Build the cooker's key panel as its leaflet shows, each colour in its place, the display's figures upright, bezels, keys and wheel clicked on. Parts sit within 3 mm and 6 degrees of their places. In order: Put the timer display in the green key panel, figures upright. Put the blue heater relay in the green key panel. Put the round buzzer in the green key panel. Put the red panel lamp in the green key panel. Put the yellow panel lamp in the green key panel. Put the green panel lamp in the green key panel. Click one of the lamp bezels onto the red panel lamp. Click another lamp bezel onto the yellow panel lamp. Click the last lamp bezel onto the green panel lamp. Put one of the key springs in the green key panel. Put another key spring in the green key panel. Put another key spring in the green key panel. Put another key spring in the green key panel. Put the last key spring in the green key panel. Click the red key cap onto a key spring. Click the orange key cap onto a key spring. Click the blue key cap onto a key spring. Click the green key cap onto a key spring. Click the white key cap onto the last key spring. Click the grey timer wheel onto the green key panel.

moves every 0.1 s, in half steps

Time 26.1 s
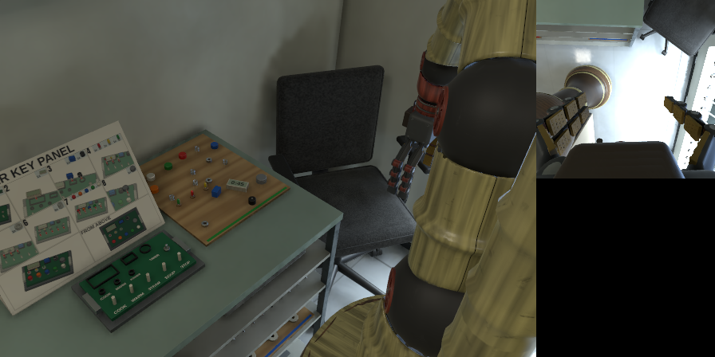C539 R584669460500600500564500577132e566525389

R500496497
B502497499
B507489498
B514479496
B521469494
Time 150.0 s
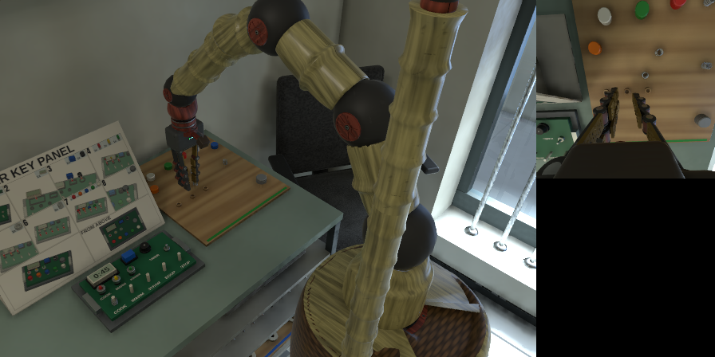C539 R450717517500600499570501571025e508582458

R511514574
R509514558
R508510537
R503502520
R502496509
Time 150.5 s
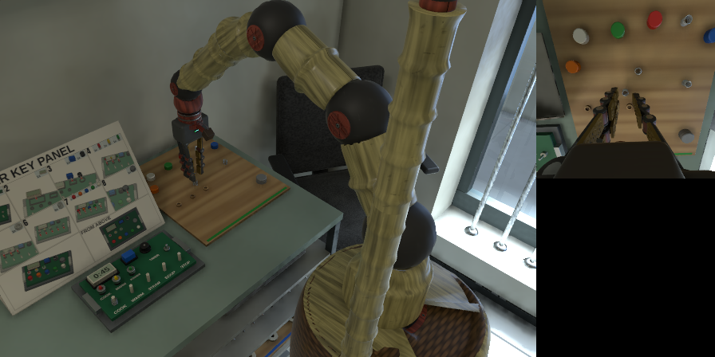C539 R452721531500600500570500571025e508589467

hold
R502498499
hold
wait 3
R500496497
hold
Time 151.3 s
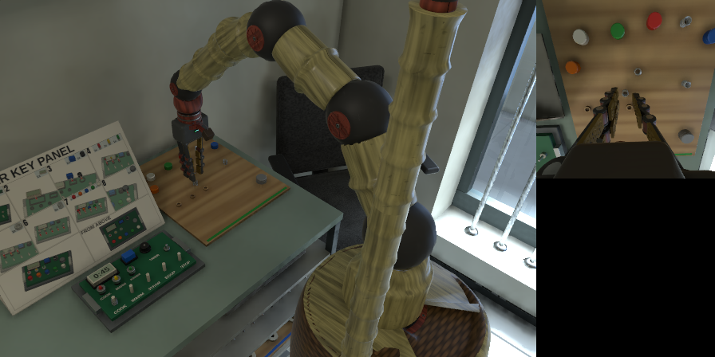C539 R452721531500600500570500571025e508589467

hold
hold
R502502499
R502510499
R502520499
R502524499
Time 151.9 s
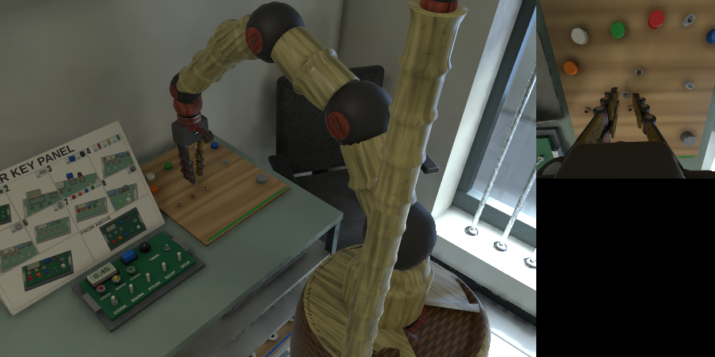C539 R452724531500600500570500571025e507590467

R502522499
R502518499
R502512499
R502506499
R503500500
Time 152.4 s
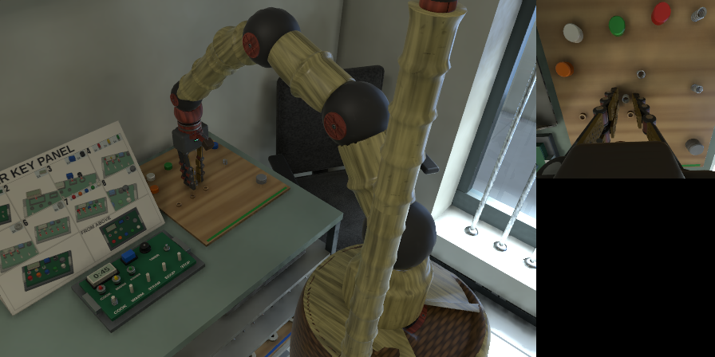C539 R451729531500600500570500571025e506593469

hold
R502496499500500500484
R502496499
hold
hold
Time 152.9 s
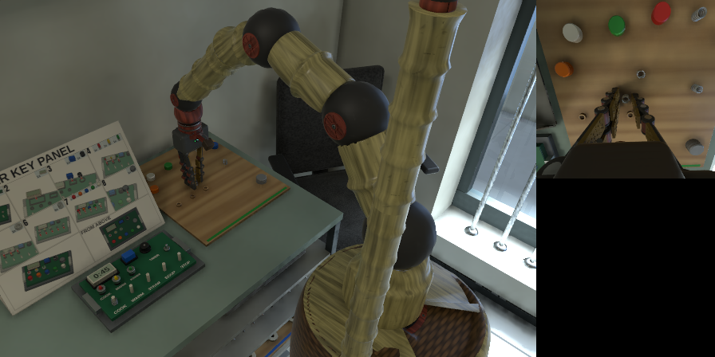C539 R452729531500600500570500571022e506593469

hold
hold
hold
R502498499500500500497
R502496499
R502488499
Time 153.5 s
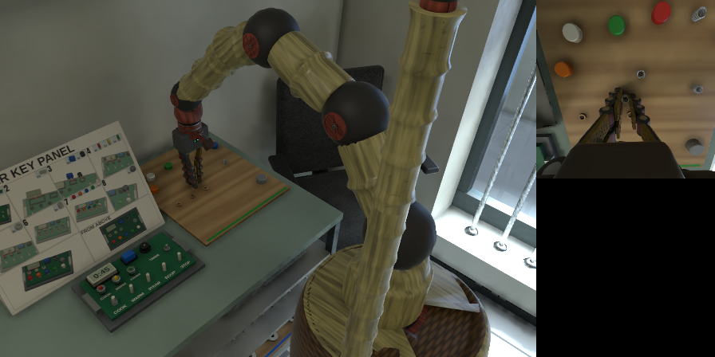C539 R452729531500600500570500571011e506593469

R502478499
R501462494
R502452486
R499452468
R494460446
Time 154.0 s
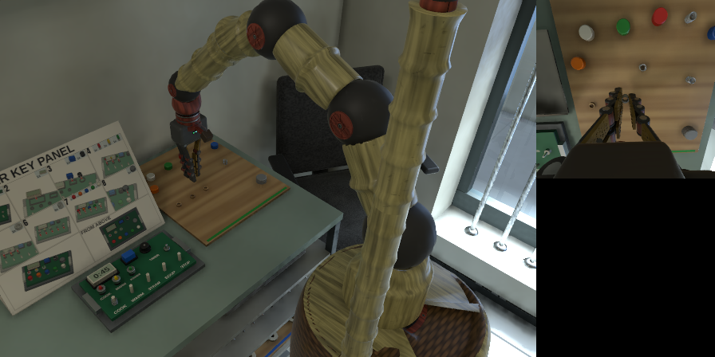C539 R451719526500600500570500571011e508587465

R489472420
R487482404
R484490394
R482494393
R480498392
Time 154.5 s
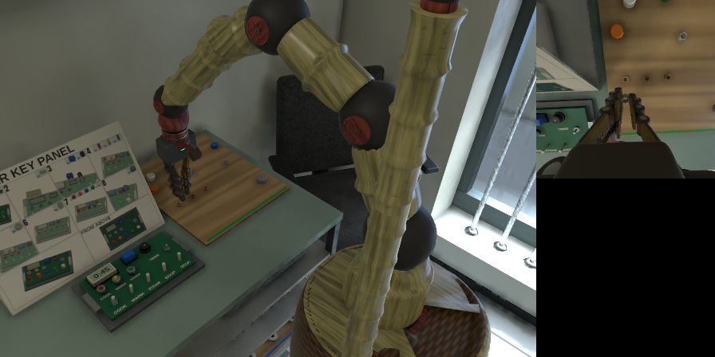C539 R446716500500600501570499571011e508578450

R482496393
R482496393
R479496393
R476496393
R474496394
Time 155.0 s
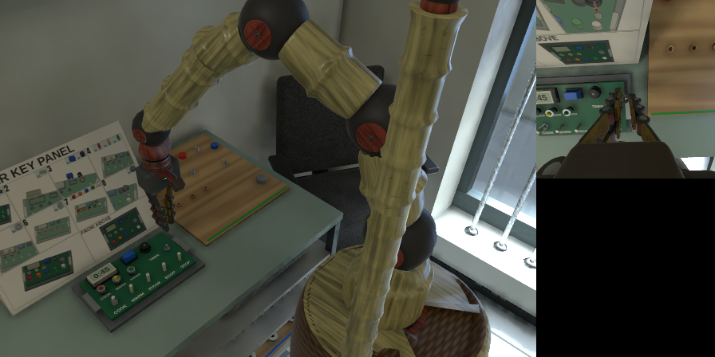C539 R440716471500600501570499571011e506573436

R476498395
R472498398
R471498396
R470496397
R471496406
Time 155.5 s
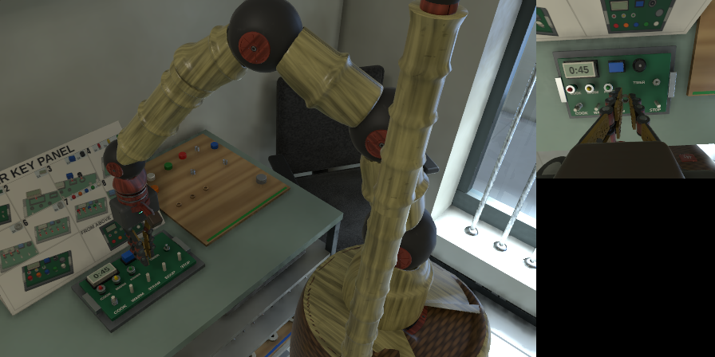C539 R432716443500600501570499571011e503572423

R474496419
R479500436
R482502451
R490506467
R495506481
